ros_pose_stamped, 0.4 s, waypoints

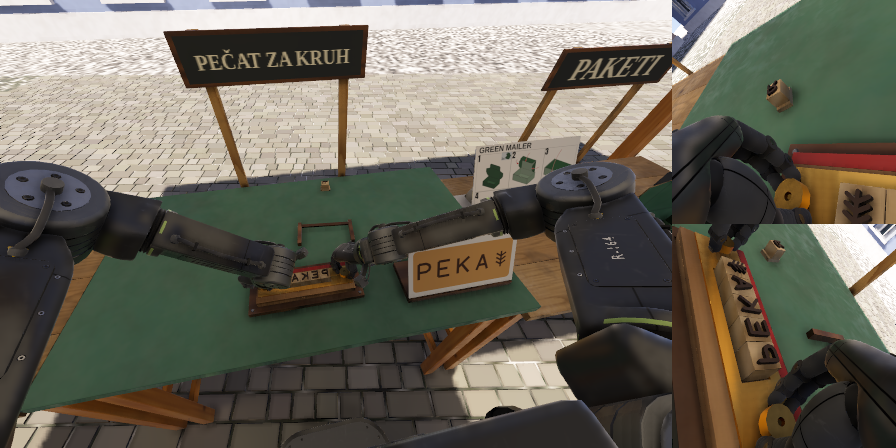R 478 -104 47, -1 -1 -100, 76 65 -1, 23, tips 12 21 105, 20 55 106, 5 56 106, -8 34 56, -18 33 50. L 482 105 49, 0 0 -100, -72 -70 0, 20, tips 13 -23 105, 20 -55 106, 5 -57 105, -8 -34 54, -18 -33 49. Base. Camera 134 -17 610, 67 -13 -73, -19 -98 0
right_pose: {position: {x: 0.4785, y: -0.1036, z: 0.0470}, orientation: {x: -0.418, y: -0.908, z: 0.004, w: 0.004}}
right_gripper: {position: 0.0226}
right_thumb: {thumb_x: 0.0122, thumb_y: 0.0205, thumb_z: 0.1045}
right_index: {index_x: 0.0199, index_y: 0.0551, index_z: 0.1056}
right_middle: {middle_x: 0.0054, middle_y: 0.0564, middle_z: 0.1056}
right_ring: {ring_x: -0.0082, ring_y: 0.0338, ring_z: 0.0555}
right_little: {little_x: -0.0179, little_y: 0.0326, little_z: 0.0498}
left_pose: {position: {x: 0.4821, y: 0.1050, z: 0.0485}, orientation: {x: 0.921, y: -0.390, z: 0.001, w: 0.000}}
left_gripper: {position: 0.0200}
left_thumb: {thumb_x: 0.0128, thumb_y: -0.0233, thumb_z: 0.1049}
left_index: {index_x: 0.0203, index_y: -0.0550, index_z: 0.1055}
left_middle: {middle_x: 0.0050, middle_y: -0.0568, middle_z: 0.1047}
left_ring: {ring_x: -0.0084, ring_y: -0.0338, ring_z: 0.0544}
left_little: {little_x: -0.0176, little_y: -0.0325, little_z: 0.0489}
base: {forward: 0.0000, left: 0.0000, turn_left: 0.000}

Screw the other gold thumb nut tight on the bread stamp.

right_pose: {position: {x: 0.4795, y: -0.1034, z: 0.0473}, orientation: {x: -0.789, y: -0.614, z: 0.002, w: 0.003}}
right_gripper: {position: 0.0041}
right_thumb: {thumb_x: 0.0141, thumb_y: 0.0412, thumb_z: 0.0984}
right_index: {index_x: 0.0190, index_y: 0.0447, index_z: 0.1025}
right_middle: {middle_x: 0.0044, middle_y: 0.0476, middle_z: 0.1023}
right_ring: {ring_x: -0.0082, ring_y: 0.0338, ring_z: 0.0525}
right_little: {little_x: -0.0173, little_y: 0.0326, little_z: 0.0477}
left_pose: {position: {x: 0.4819, y: 0.1057, z: 0.0487}, orientation: {x: 0.640, y: -0.768, z: 0.000, w: 0.004}}
left_gripper: {position: 0.0044}
left_thumb: {thumb_x: 0.0147, thumb_y: -0.0427, thumb_z: 0.0983}
left_index: {index_x: 0.0182, index_y: -0.0442, index_z: 0.1026}
left_middle: {middle_x: 0.0050, middle_y: -0.0511, middle_z: 0.1026}
left_ring: {ring_x: -0.0084, ring_y: -0.0338, ring_z: 0.0516}
left_little: {little_x: -0.0167, little_y: -0.0325, little_z: 0.0464}
base: {forward: 0.0000, left: -0.0001, turn_left: 0.000}
